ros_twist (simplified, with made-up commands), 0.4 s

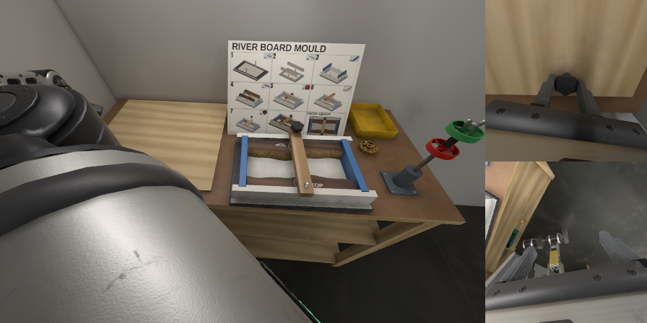R 371 -282 262, 0 0 -100, 0 -100 0, 110. L 51 708 36, 0 0 -100, -87 -49 0, 38. Base. Head 45 52. Camera 93 54 485, 43 44 -79, 71 -70 0

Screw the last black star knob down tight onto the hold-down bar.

right_twist: {linear: {x: 0.000, y: 0.000, z: 0.000}, angular: {x: 0.00, y: 0.00, z: 0.00}}
right_gripper: {position: 0.110}
left_twist: {linear: {x: 0.010, y: -0.020, z: 0.005}, angular: {x: 0.00, y: 0.00, z: 0.00}}
left_gripper: {position: 0.027}
cmd_vel: {linear: {x: 0.000, y: 0.000}, angular: {z: 0.000}}
head: {pan: 0.00, tilt: 0.00}
